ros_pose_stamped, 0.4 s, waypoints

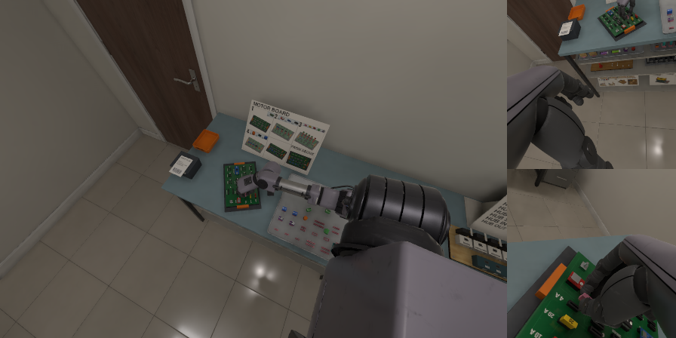R 380 -362 67, 8 -2 -100, 81 59 5, 0, tips 15 39 124, 21 55 125, 5 52 125, -12 43 56, -28 40 51. L 347 279 370, -23 8 -97, -55 81 20, 96, tips 15 12 123, 26 -105 124, 5 -106 125, -16 -106 122, -40 -102 103. Base. Head -64 60. Camera 189 -60 936, 22 -45 -87, -90 -44 0
right_pose: {position: {x: 0.3805, y: -0.3619, z: 0.0669}, orientation: {x: 0.454, y: 0.890, z: 0.011, w: 0.039}}
right_gripper: {position: 0.0000}
right_thumb: {thumb_x: 0.0152, thumb_y: 0.0386, thumb_z: 0.1237}
right_index: {index_x: 0.0211, index_y: 0.0550, index_z: 0.1247}
right_middle: {middle_x: 0.0050, middle_y: 0.0522, middle_z: 0.1246}
right_ring: {ring_x: -0.0117, ring_y: 0.0426, ring_z: 0.0563}
right_little: {little_x: -0.0278, little_y: 0.0402, little_z: 0.0510}
left_pose: {position: {x: 0.3465, y: 0.2789, z: 0.3697}, orientation: {x: 0.297, y: -0.947, z: -0.073, w: 0.100}}
left_gripper: {position: 0.0960}
left_thumb: {thumb_x: 0.0151, thumb_y: 0.0120, thumb_z: 0.1231}
left_index: {index_x: 0.0259, index_y: -0.1055, index_z: 0.1244}
left_middle: {middle_x: 0.0050, middle_y: -0.1062, middle_z: 0.1253}
left_ring: {ring_x: -0.0161, ring_y: -0.1063, ring_z: 0.1217}
left_little: {little_x: -0.0397, little_y: -0.1020, little_z: 0.1032}
base: {forward: 0.0000, left: 0.0000, turn_left: 0.000}
head: {pan: -1.118, tilt: 1.049}

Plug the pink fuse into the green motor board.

right_pose: {position: {x: 0.3787, y: -0.3583, z: 0.0509}, orientation: {x: 0.436, y: 0.889, z: -0.054, w: 0.130}}
right_thumb: {thumb_x: 0.0192, thumb_y: 0.0702, thumb_z: 0.1078}
right_index: {index_x: 0.0202, index_y: 0.0394, index_z: 0.1177}
right_middle: {middle_x: 0.0050, middle_y: 0.0355, middle_z: 0.1149}
right_ring: {ring_x: -0.0115, ring_y: 0.0418, ring_z: 0.0561}
right_little: {little_x: -0.0274, little_y: 0.0397, little_z: 0.0513}
left_pose: {position: {x: 0.3466, y: 0.2796, z: 0.3695}, orientation: {x: 0.297, y: -0.947, z: -0.073, w: 0.100}}
left_thumb: {thumb_x: 0.0150, thumb_y: 0.0120, thumb_z: 0.1231}
base: {forward: -0.0002, left: 0.0001, turn_left: 0.000}
head: {pan: -1.111, tilt: 1.050}
